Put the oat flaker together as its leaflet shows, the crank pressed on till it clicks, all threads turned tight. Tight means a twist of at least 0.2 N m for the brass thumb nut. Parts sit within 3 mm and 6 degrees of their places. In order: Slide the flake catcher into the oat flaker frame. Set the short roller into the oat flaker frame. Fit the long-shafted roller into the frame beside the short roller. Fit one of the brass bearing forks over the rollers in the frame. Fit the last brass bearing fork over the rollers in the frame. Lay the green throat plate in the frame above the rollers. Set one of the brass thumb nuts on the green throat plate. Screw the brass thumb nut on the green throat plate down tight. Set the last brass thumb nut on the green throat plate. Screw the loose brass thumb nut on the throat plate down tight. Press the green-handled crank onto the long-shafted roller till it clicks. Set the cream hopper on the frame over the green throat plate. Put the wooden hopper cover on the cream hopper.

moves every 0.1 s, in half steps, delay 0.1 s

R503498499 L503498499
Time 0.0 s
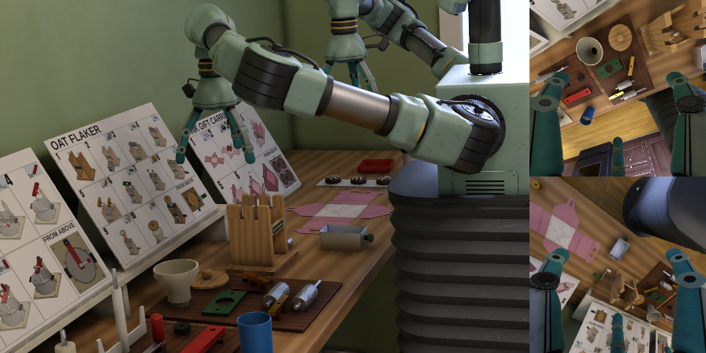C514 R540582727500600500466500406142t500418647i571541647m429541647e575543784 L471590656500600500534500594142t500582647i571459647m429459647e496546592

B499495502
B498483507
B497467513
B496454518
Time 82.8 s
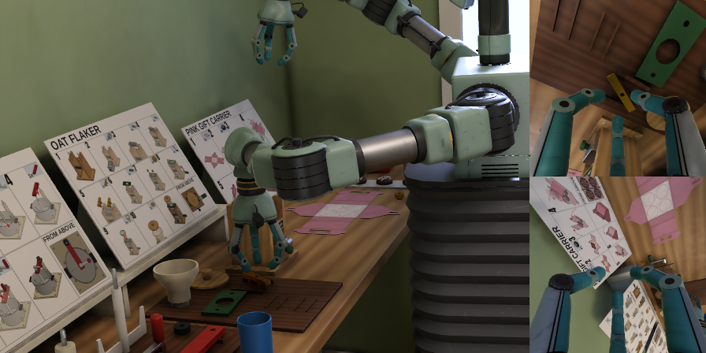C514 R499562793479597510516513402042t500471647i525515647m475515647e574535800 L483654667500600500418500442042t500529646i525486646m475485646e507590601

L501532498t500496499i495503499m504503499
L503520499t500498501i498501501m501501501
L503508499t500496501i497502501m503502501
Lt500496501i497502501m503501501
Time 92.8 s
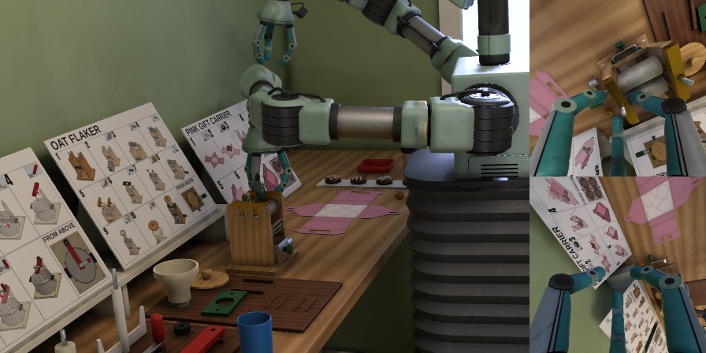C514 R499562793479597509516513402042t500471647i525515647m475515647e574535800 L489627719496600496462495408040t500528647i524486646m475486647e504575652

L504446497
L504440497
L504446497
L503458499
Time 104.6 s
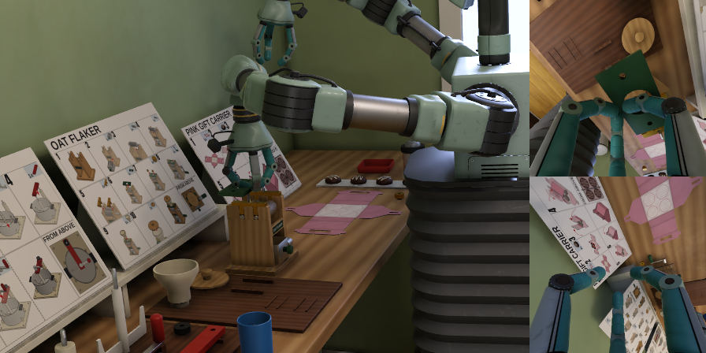C514 R499562793479597510516513402042t500471647i525515647m475515647e574535800 L484616685500600500407500537005t500516632i505495632m493495631e505562616

L537480602500504500500
L531514586
L524540565
L515546538502502501500
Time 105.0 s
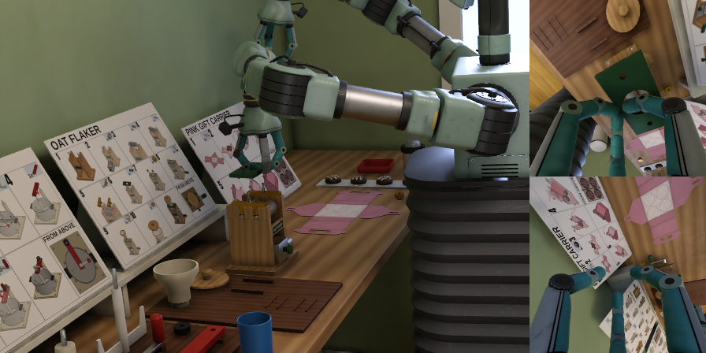C514 R499562793479597510516513402042t500471647i525515647m475515647e574535800 L490615703500600500408500539005t500516632i505495632m493495631e504560634

L509538518
L505520503
hold
L502500496
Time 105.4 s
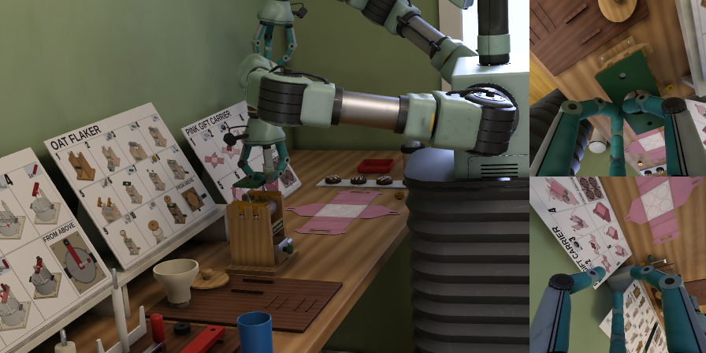C514 R499562793479597510516513402042t500471647i525515647m475515647e574535800 L491620706500600500408500540005t500516632i505495632m493495631e503563636

hold
hold
hold
hold
hold
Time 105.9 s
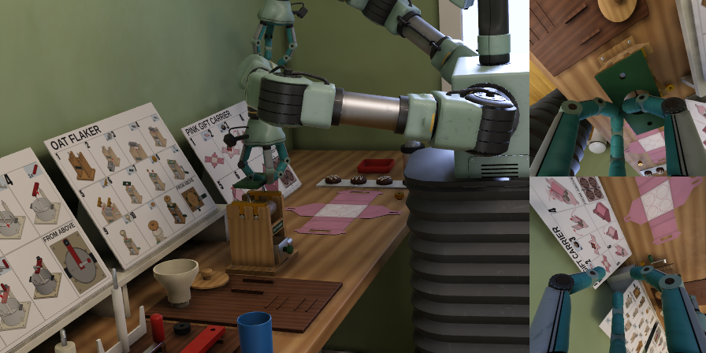C514 R499562793479597509516513402042t500471647i525515647m475515647e574535800 L491621706500600500408500540005t500516632i505495632m493495631e503563636

L503496495
hold
hold
hold
L502498496
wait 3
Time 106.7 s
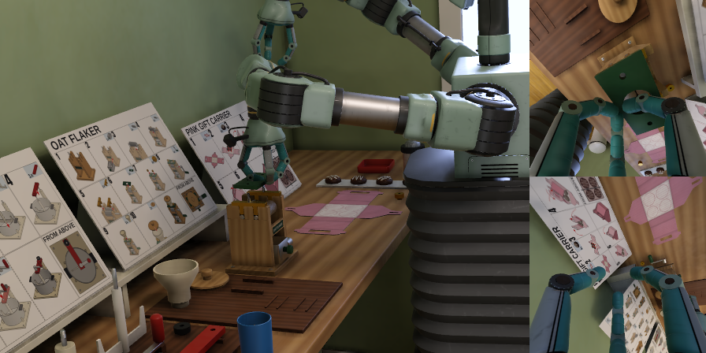C514 R499562793479597510516513402042t500471647i525515647m475515647e574535800 L491621705500600500408500540005t500516632i505495632m493495631e503563635

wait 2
L500498496500500496500
L500500496
L500506496
L502510496
L504512497
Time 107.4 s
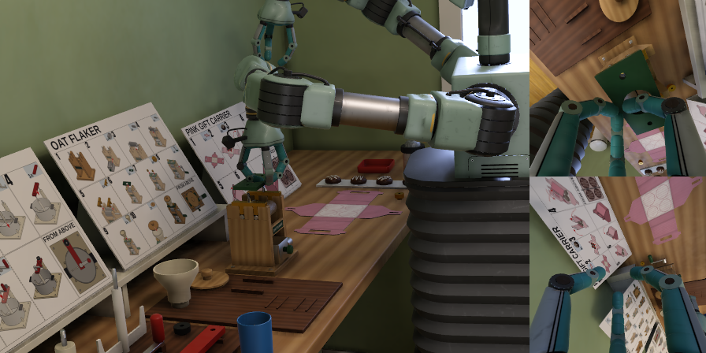C514 R499562793479597510516513402042t500471647i525515647m475515647e574535800 L491621705502600500408502540005t500516632i505495632m493495631e503564635

L504512497
L504512497
L502512496
L502512496
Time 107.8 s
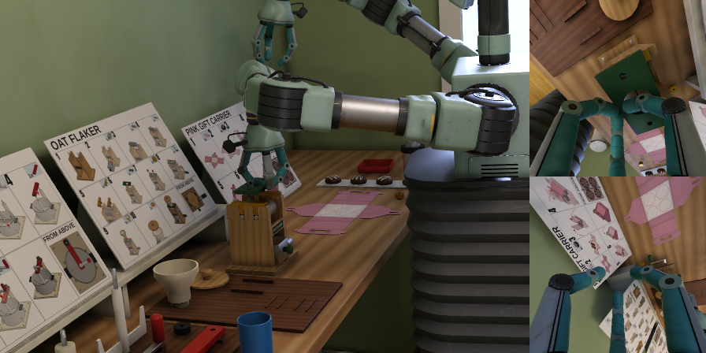C514 R499562793479597510516513402042t500471647i525515647m475515647e574535800 L491624705502600500408502540005t500516632i505495632m493495631e503566635

L502512496
L502512496
L501512498
L501512498
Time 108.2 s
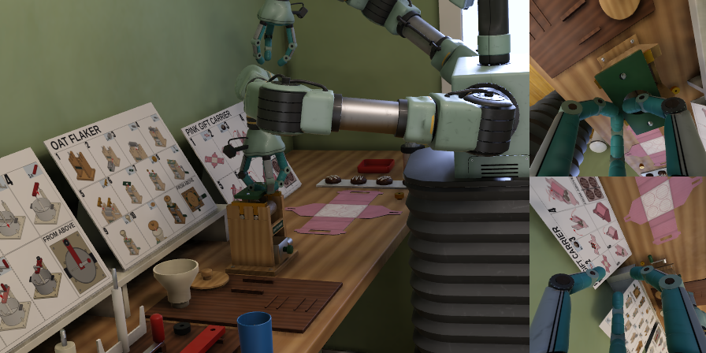C514 R499562793479597510516513402042t500471647i525515647m475515647e574535800 L491627705502600500408502540005t500516632i505495632m493495631e503568635

L501512498
L504510497
hold
hold
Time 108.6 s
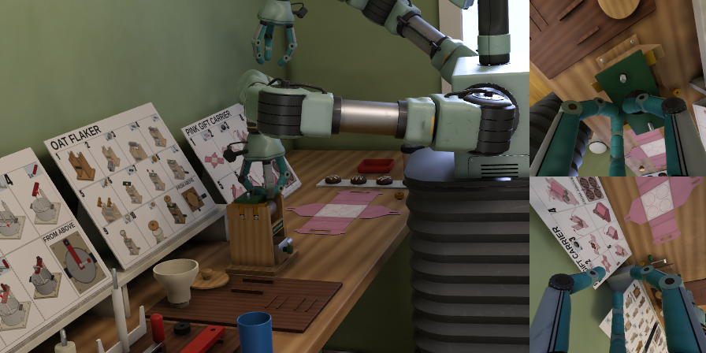C514 R499562793479597510516513402042t500471647i525515647m475515647e574535800 L491628705502600500408501540005t500516632i505495632m493495631e502569635

L502496496
hold
hold
hold
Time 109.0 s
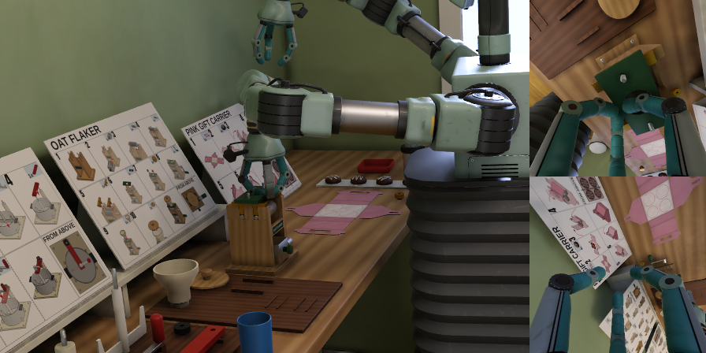C514 R499562793479597509516513402042t500471647i525515647m475515647e574535800 L491628705502600500408502540005t500516632i505495632m493495631e502569635

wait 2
L504498497t500494497i494505495m506504496
Lt500499499i499501499m501501499
Lt500501500i501499500m499499500
Lt500503500i502499500m498499500
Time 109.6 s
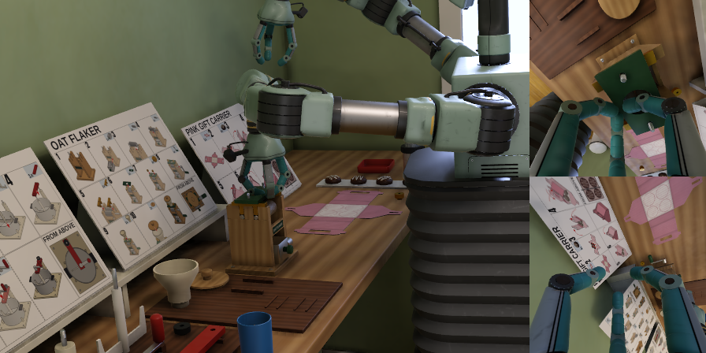C514 R499562793479597510516513402042t500471647i525515647m475515647e574535800 L491628705502600500408502540007t500517633i506494632m492494631e502568635

Lt500504500i503498500m497498500
Lt500505500i507496500m494497500
Lt500503500i509496500m493497501
Lt500499500
hold
